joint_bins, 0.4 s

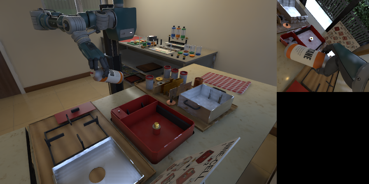R joints 65 99 -66 110 91 -52 3, 449 -435 1022, -2 -1 -100, 99 17 -2, 58, tips 14 9 124, 24 82 126, 7 83 125, -10 43 56, -22 42 51. Torso joints 710. Base. Camera 1025 -724 1277, -64 58 -50, 68 73 -2

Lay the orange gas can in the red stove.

110 93 117 141 44 137 222 115 128 128 128 128 128 128 128 128 128 128 128 128 128 128 128 128 128 128 128
